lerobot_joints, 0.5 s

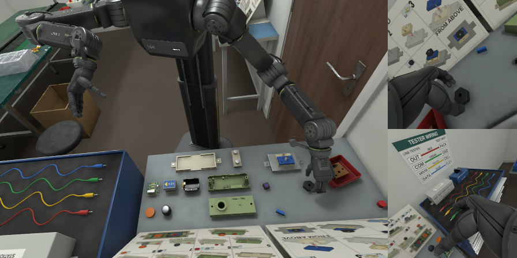R joints 96 50 -93 138 42 -75 160, 480 -64 1190, 39 71 -58, 75 -61 -24, 81, tips 13 -10 103, 18 89 104, 3 90 105, -11 90 102, -24 88 86. L joints -21 35 39 80 48 -50 -14, 316 628 844, 0 0 -100, -89 -46 0, 48, tips 13 -9 105, 20 -69 105, 6 -69 105, -9 -34 55, -18 -33 50. Torso joints 835. Base. Camera 745 453 1563, -55 -35 -76, -40 91 -13
{"right_j1.pos": 95.9, "right_j2.pos": 49.6, "right_j3.pos": -93.3, "right_j4.pos": 137.6, "right_j5.pos": 41.8, "right_j6.pos": -75.2, "right_j7.pos": 159.8, "right_grip.pos": 100, "right_thumb_x.pos": 12.5, "right_thumb_y.pos": -10.4, "right_thumb_z.pos": 103.3, "right_index_x.pos": 17.8, "right_index_y.pos": 89.0, "right_index_z.pos": 104.3, "right_middle_x.pos": 3.3, "right_middle_y.pos": 89.6, "right_middle_z.pos": 105.3, "right_ring_x.pos": -10.6, "right_ring_y.pos": 89.9, "right_ring_z.pos": 102.2, "right_little_x.pos": -23.7, "right_little_y.pos": 87.8, "right_little_z.pos": 85.8, "left_j1.pos": -20.9, "left_j2.pos": 35.3, "left_j3.pos": 39.4, "left_j4.pos": 80.0, "left_j5.pos": 48.4, "left_j6.pos": -49.9, "left_j7.pos": -13.5, "left_grip.pos": 59, "left_thumb_x.pos": 12.6, "left_thumb_y.pos": -9.1, "left_thumb_z.pos": 104.6, "left_index_x.pos": 19.9, "left_index_y.pos": -69.5, "left_index_z.pos": 105.4, "left_middle_x.pos": 5.5, "left_middle_y.pos": -69.5, "left_middle_z.pos": 105.1, "left_ring_x.pos": -8.7, "left_ring_y.pos": -34.2, "left_ring_z.pos": 55.4, "left_little_x.pos": -17.9, "left_little_y.pos": -32.8, "left_little_z.pos": 49.8, "t1.pos": 835.3, "forward.pos": 0.0, "left.pos": 0.0, "turn_left.pos": 0.0}

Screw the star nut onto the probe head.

{"right_j1.pos": 95.9, "right_j2.pos": 49.6, "right_j3.pos": -93.3, "right_j4.pos": 137.6, "right_j5.pos": 41.8, "right_j6.pos": -75.2, "right_j7.pos": 159.8, "right_grip.pos": 100, "right_thumb_x.pos": 12.5, "right_thumb_y.pos": -10.3, "right_thumb_z.pos": 103.3, "right_index_x.pos": 17.8, "right_index_y.pos": 89.0, "right_index_z.pos": 104.3, "right_middle_x.pos": 3.3, "right_middle_y.pos": 89.6, "right_middle_z.pos": 105.3, "right_ring_x.pos": -10.6, "right_ring_y.pos": 89.9, "right_ring_z.pos": 102.2, "right_little_x.pos": -23.7, "right_little_y.pos": 87.8, "right_little_z.pos": 85.8, "left_j1.pos": -18.5, "left_j2.pos": 34.3, "left_j3.pos": 37.1, "left_j4.pos": 74.9, "left_j5.pos": 47.8, "left_j6.pos": -46.0, "left_j7.pos": -15.3, "left_grip.pos": 60, "left_thumb_x.pos": 12.6, "left_thumb_y.pos": -8.4, "left_thumb_z.pos": 104.7, "left_index_x.pos": 19.9, "left_index_y.pos": -69.5, "left_index_z.pos": 105.4, "left_middle_x.pos": 5.5, "left_middle_y.pos": -69.5, "left_middle_z.pos": 105.1, "left_ring_x.pos": -8.7, "left_ring_y.pos": -34.2, "left_ring_z.pos": 55.2, "left_little_x.pos": -17.4, "left_little_y.pos": -32.6, "left_little_z.pos": 49.2, "t1.pos": 835.3, "forward.pos": -0.1, "left.pos": 0.1, "turn_left.pos": 0.0}
